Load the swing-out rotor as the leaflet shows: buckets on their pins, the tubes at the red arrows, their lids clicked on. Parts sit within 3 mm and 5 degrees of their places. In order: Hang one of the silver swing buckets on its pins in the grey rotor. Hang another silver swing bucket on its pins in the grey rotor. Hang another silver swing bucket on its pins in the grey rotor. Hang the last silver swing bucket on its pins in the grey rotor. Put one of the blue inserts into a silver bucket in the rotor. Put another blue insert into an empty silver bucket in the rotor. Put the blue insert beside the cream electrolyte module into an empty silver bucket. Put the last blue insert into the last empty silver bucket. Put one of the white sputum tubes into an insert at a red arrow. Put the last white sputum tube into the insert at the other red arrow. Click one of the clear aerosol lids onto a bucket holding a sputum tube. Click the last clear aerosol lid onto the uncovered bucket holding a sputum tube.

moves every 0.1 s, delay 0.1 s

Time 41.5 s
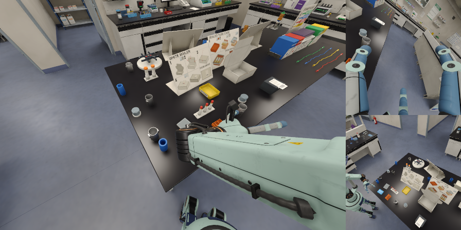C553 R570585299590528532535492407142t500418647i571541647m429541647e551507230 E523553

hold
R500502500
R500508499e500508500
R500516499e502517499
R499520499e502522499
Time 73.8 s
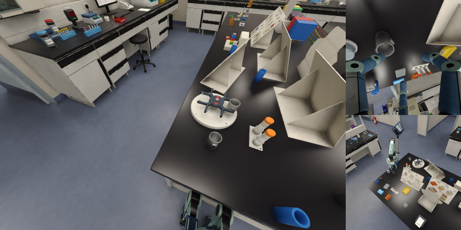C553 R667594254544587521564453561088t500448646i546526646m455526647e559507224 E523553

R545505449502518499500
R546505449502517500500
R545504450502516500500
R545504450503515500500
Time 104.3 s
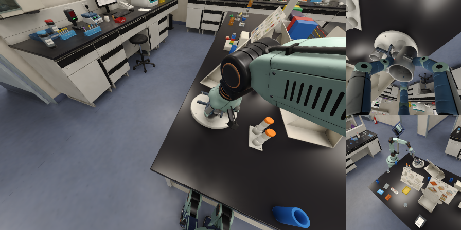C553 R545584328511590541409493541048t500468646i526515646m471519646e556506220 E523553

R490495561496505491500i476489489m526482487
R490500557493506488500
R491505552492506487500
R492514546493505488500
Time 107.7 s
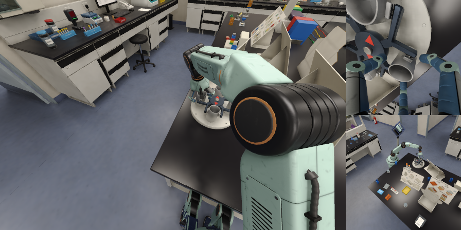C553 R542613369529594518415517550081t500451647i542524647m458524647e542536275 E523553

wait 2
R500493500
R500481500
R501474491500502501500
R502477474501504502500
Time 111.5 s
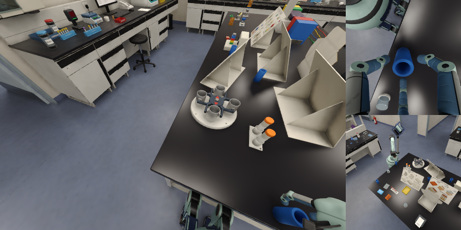C553 R598615240500600500546500589066t500459647i536521646m464520647e530506210 E523553

hold
Rt500499500
Rt500505500i496498500m504498500
Ri496498500
Rt500505500m505498500
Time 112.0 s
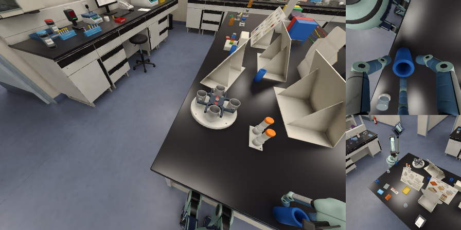C553 R598615240500600500546500589058t500463647i532519646m467519647e530506210 E523553

Rt500505500i496498500m504498500
Rt500505500i496498500m504498500
Rt500505500m504497500
Rt500505500i497498500m504497500
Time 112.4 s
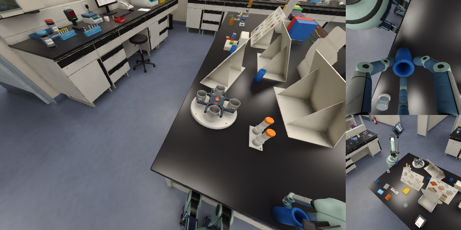C553 R598615240500600500546500589047t500470647i528516646m472516647e530506210 E523553

Rt500503500i497498500m504497500
Rt500500499i501500500m502499500
Rt500508497i492495497m509495496
Rt500516494i482490493m518490492
Rt500521491i475486488m524486487
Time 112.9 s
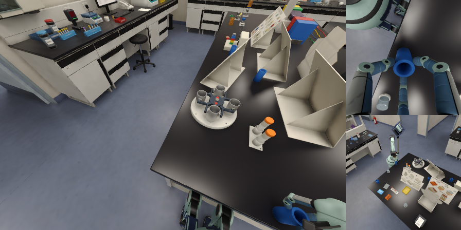C553 R598615240500600500546500589043t500471646i527516646m475514647e530506210 E523553

R500496500t500520492
R500488501t500519492i477485488
R500483501
R500483500
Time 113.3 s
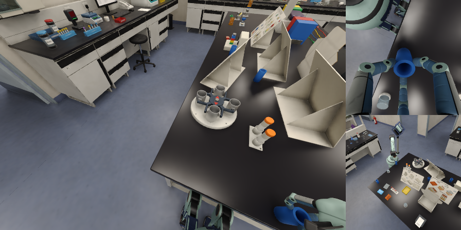C553 R598613240500600500546500589040t500474646i525516646m476514646e529507209 E523553

R500488500
R500494500
hold
hold
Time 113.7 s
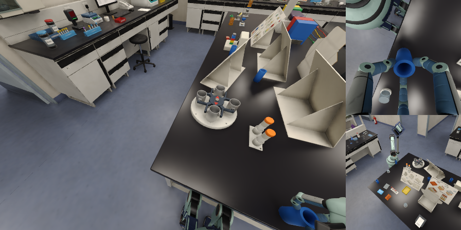C553 R598607240500600500546500589040t500474646i525516646m476514646e526507208 E523553

R499490507500499500500
R497480517500497499500
R493478534501493498500
R490480550503489498500
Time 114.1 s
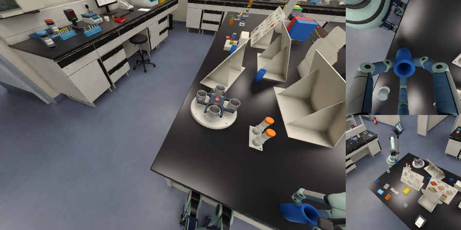C553 R597603243501600500545499590040t500474646i525516646m476514646e526507206 E523553

R489483559506486497500
R488487562507485496500
R487489564508484495500
R487490564509482495500
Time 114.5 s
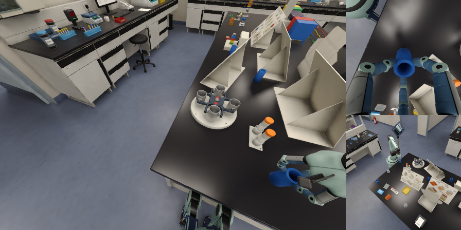C553 R593595267506600507526492596040t500474646i525516646m476514646e536505200 E523553

R487490563507481497500
R487490564505481498500
R488491565502481498500
R488490566500481499500
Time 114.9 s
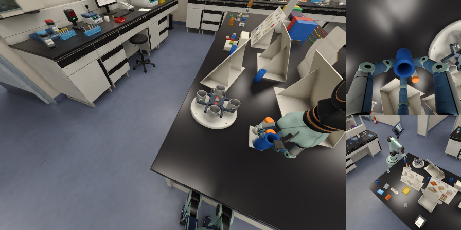C553 R587591296508598517499483599040t500474646i525516646m476514646e549505209 E523553

R490491565496482501500i477484488m523488488
R492492565493484502500
R495494563492485503500
R499495558492487503500
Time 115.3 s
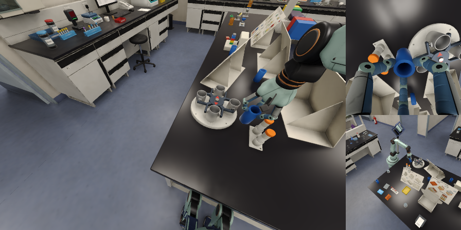C553 R582586324504599512472490596040t500474646i526515646m477514646e558510234 E523553

R502497553493490502500
R504499546495492501500
R505500534498494501500
R505501522500497501500m522487489
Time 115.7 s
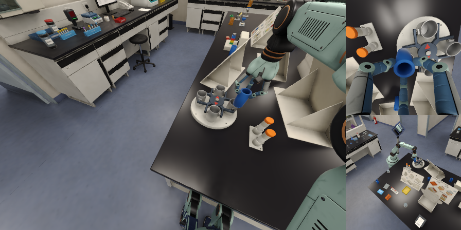C553 R582584347500600501458499591040t500474646i526515646m477514646e563525262 E523553

R503500510
hold
hold
hold
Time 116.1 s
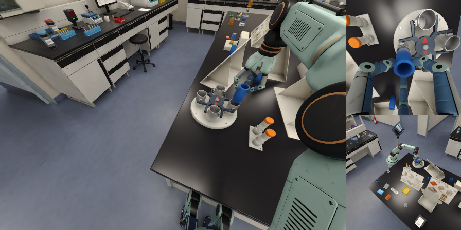C553 R584584353499600500455499589040t500473646i526515646m477514646e565531269 E523553

R501505500
R501509500
R501511500
R501511500
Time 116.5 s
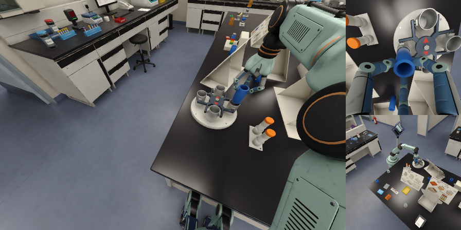C553 R584586353499600500455499589040t500473646i526515646m477514646e565531268 E523553

R500513500
R500515500
R500520500
R500524500
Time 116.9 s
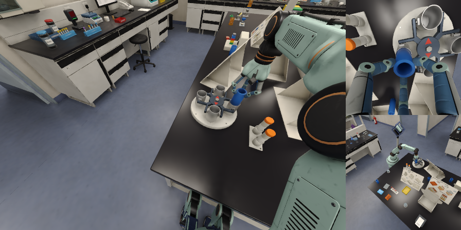C553 R584592353499600500455499589040t500473646i526515646m477514646e565531268 E523553

R500527500
R500525499
R500518499
R500511500
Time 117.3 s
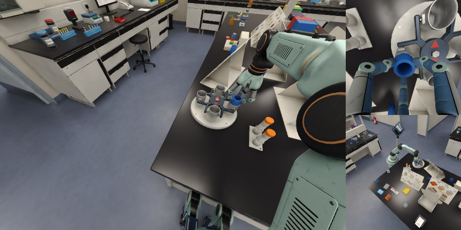C553 R584604353499600500455499589040t500473646i526515646m477514646e565531269 E523553

hold
hold
R500502500t500514494i482488491m516490493
Rt500505498i493496498m506496498
Rt500499500i501501500m499501500
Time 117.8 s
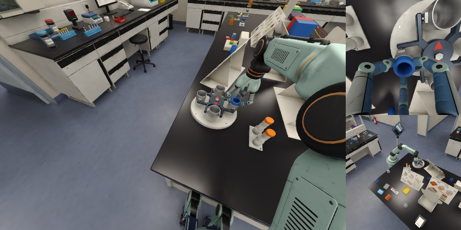C553 R584606353499600501455499589040t500473646i526515646m477514645e565531269 E523553

Rt500497500i502502500m497502500
Rt500496500i504503500m496503500
Rt500482500i515508500m484509501
Rt500480500i517509500m480511501
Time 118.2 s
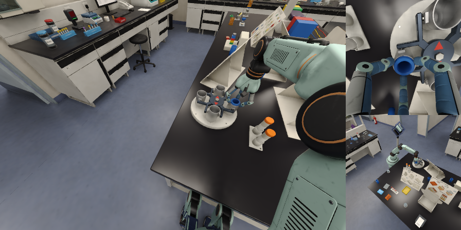C553 R584607353499600501455499589048t500468646i530517646m473516645e565532269 E523553

Rt500486500i511506500m486508501
Ri503502500m495503500
hold
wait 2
R500498500
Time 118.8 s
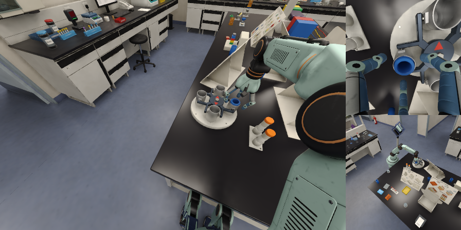C553 R584607353499600501455499589081t500452646i542524646m458524647e565532269 E523553

R501488498500501499500
R503478494502502498500
R509476480507506497500
R517479465512511496500
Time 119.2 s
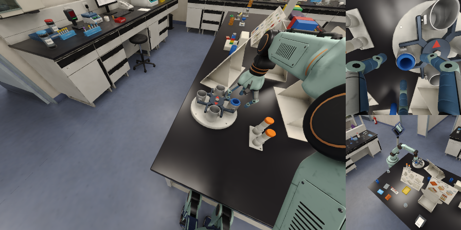C553 R585601351501600503458497590081t500452646i542524646m458525647e565529266 E523553

R521483456517514494500
R521489454519515494500
R523491450519518496500
R526493447516521498500
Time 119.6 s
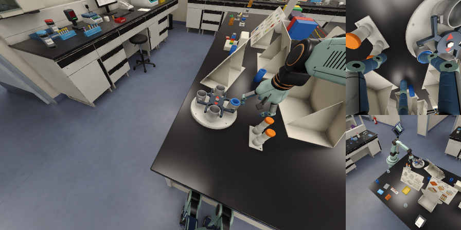C553 R595594332512595528477475594081t500452646i542524646m458524647e561512240 E523553

R527494446509522500500
R528493445502523503500
R528493446499523504500
R528493445498522503500
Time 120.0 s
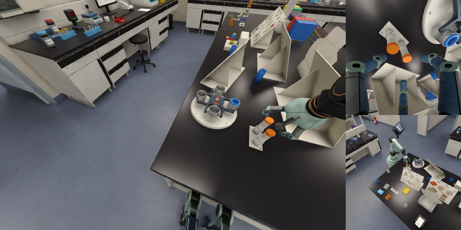C553 R607591308521591534510463592081t500452646i542524646m458525647e552506218 E523553

R526494448500518501500
R525494452503515500500
R520495463503510500500
R513497476502506500500
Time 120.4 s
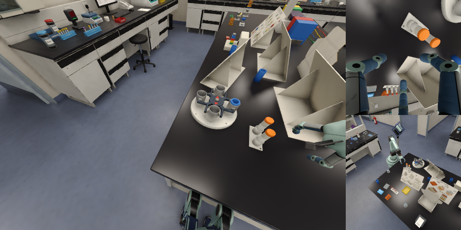C553 R618588286528591532534460585081t500452646i542524646m458524647e542505210 E523553

R507499489
hold
hold
R500500500
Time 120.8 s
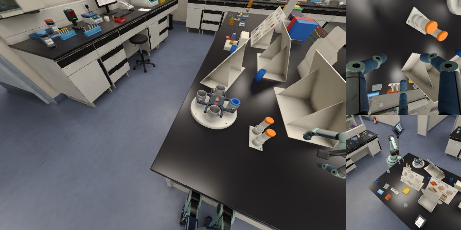C553 R621587281529590532537459584081t500452646i542524646m458525647e539505209 E523553

B500500501
B500496508
B499489522
B499481537
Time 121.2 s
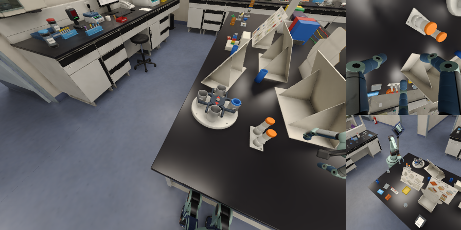C553 R621587281529590531537459584081t500452646i542524646m458524647e539505209 E523553

B499474549
B500470557
B500468562
B500470559
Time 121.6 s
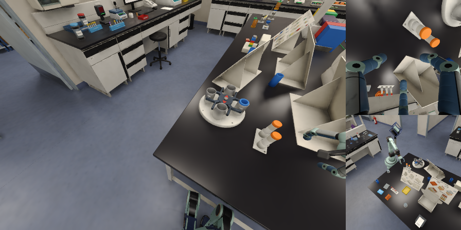C553 R621587281529590531537459584081t500452646i542524646m458525647e537505210 E523553

B500472556
B499476547
B499482536
B500490520
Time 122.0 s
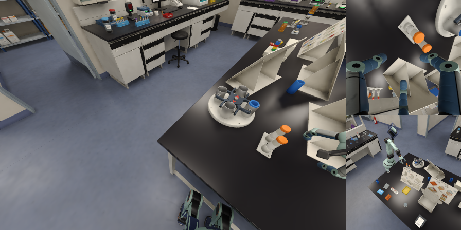C553 R621587281529591531537459584081t500452646i542524646m458525647e537505210 E523553

hold
hold
hold
hold
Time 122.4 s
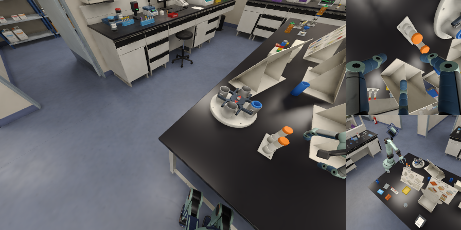C553 R621587281529590531537459584081t500452646i542524646m458525647e539505209 E523553

hold
hold
R507501489500501501500
R515502475500503502500
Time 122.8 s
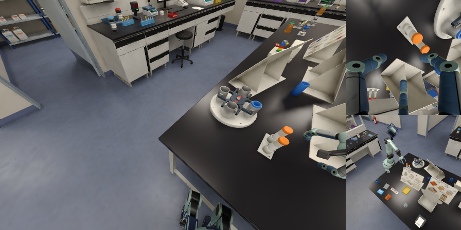C553 R621587281529591531537459584081t500452646i542524646m458525647e539505209 E523553

R523503461499506502500
R529503450498509502500
R532504446497511500500
R534505443496513498500
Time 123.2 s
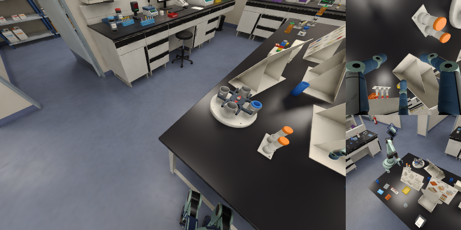C553 R632589262529592527546462580081t500452646i542524646m458525647e537506214 E523553

R534504442496515496500
R535504442496516495500
R534505443497516495500
R534505444498516497500
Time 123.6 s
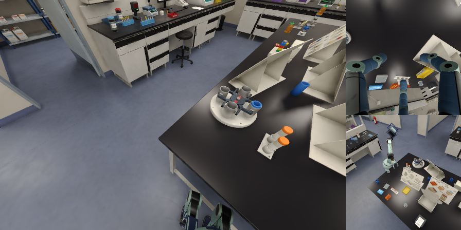C553 R647591237538591516561462570081t500452646i542524646m458524647e540506221 E523553

R535504442498517497500
R535504441499518497500
R534505442500517497500
R534505443500517497500
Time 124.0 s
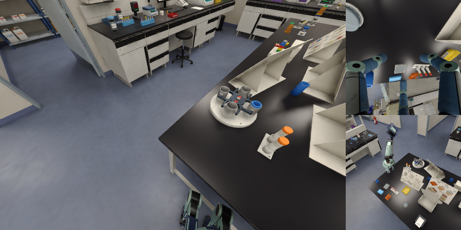C553 R662592211544590506575460552081t500452646i542524646m458524647e553507223 E523553

R535504443500517497500
R535504442500516498500
R536505442502515504500
R536504443504514511500
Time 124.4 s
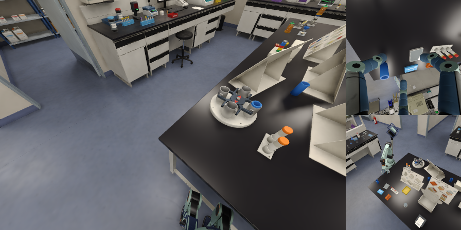C553 R677594185545589497585458533081t500452646i542524646m458524647e570508219 E523553

R534504449504512516500
R531505452504511518500
R527506458504509518500
R525507462503507516500
